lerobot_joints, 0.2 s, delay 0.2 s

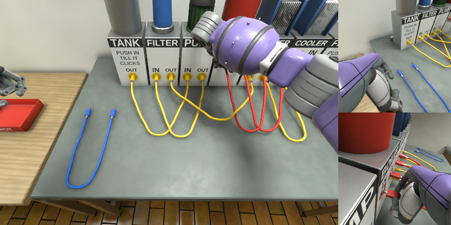R joints 95 19 -77 62 33 -101 136, 658 -210 121, 35 -1 -94, -4 -100 0, 2, tips 16 35 105, 18 59 109, 6 45 63, -10 44 55. L joints 29 72 8 94 98 -82 5, 421 397 192, -26 -41 -87, -96 18 20, 16, tips 17 -25 107, 17 -69 108, 6 -43 75, -10 -40 66. Torso joints 470. Base. Head 0 52. Camera 142 0 502, 62 0 -79, 0 -100 0
{"right_j1.pos": 95.1, "right_j2.pos": 19.4, "right_j3.pos": -76.9, "right_j4.pos": 61.9, "right_j5.pos": 33.2, "right_j6.pos": -101.5, "right_j7.pos": 136.1, "right_grip.pos": 2, "right_thumb_x.pos": 16.4, "right_thumb_y.pos": 34.9, "right_thumb_z.pos": 105.0, "right_index_x.pos": 18.1, "right_index_y.pos": 58.9, "right_index_z.pos": 108.5, "right_middle_x.pos": 6.2, "right_middle_y.pos": 45.0, "right_middle_z.pos": 62.5, "right_ring_x.pos": -10.1, "right_ring_y.pos": 43.7, "right_ring_z.pos": 55.5, "left_j1.pos": 29.5, "left_j2.pos": 72.2, "left_j3.pos": 7.6, "left_j4.pos": 94.3, "left_j5.pos": 98.4, "left_j6.pos": -82.3, "left_j7.pos": 5.1, "left_grip.pos": 17, "left_thumb_x.pos": 16.9, "left_thumb_y.pos": -25.2, "left_thumb_z.pos": 106.7, "left_index_x.pos": 17.0, "left_index_y.pos": -68.7, "left_index_z.pos": 107.9, "left_middle_x.pos": 6.2, "left_middle_y.pos": -43.4, "left_middle_z.pos": 74.8, "left_ring_x.pos": -10.0, "left_ring_y.pos": -40.2, "left_ring_z.pos": 65.7, "t1.pos": 470.0, "forward.pos": 0.0, "left.pos": 0.0, "turn_left.pos": 0.0, "pan.pos": 0.0, "tilt.pos": 51.9}

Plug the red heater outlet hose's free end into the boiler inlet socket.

{"right_j1.pos": 95.3, "right_j2.pos": 17.5, "right_j3.pos": -77.2, "right_j4.pos": 58.9, "right_j5.pos": 31.0, "right_j6.pos": -97.2, "right_j7.pos": 135.5, "right_grip.pos": 0, "right_thumb_x.pos": 21.5, "right_thumb_y.pos": 59.2, "right_thumb_z.pos": 89.5, "right_index_x.pos": 24.8, "right_index_y.pos": 32.6, "right_index_z.pos": 87.7, "right_middle_x.pos": 6.3, "right_middle_y.pos": 45.0, "right_middle_z.pos": 62.6, "right_ring_x.pos": -10.1, "right_ring_y.pos": 44.0, "right_ring_z.pos": 55.3, "left_j1.pos": 30.8, "left_j2.pos": 72.1, "left_j3.pos": 6.2, "left_j4.pos": 93.5, "left_j5.pos": 98.3, "left_j6.pos": -82.4, "left_j7.pos": 4.8, "left_grip.pos": 17, "left_thumb_x.pos": 16.9, "left_thumb_y.pos": -25.0, "left_thumb_z.pos": 106.8, "left_index_x.pos": 16.5, "left_index_y.pos": -68.7, "left_index_z.pos": 107.8, "left_middle_x.pos": 6.1, "left_middle_y.pos": -43.5, "left_middle_z.pos": 74.9, "left_ring_x.pos": -10.0, "left_ring_y.pos": -40.2, "left_ring_z.pos": 65.6, "t1.pos": 470.1, "forward.pos": -0.2, "left.pos": -0.1, "turn_left.pos": 0.0, "pan.pos": 0.1, "tilt.pos": 51.9}
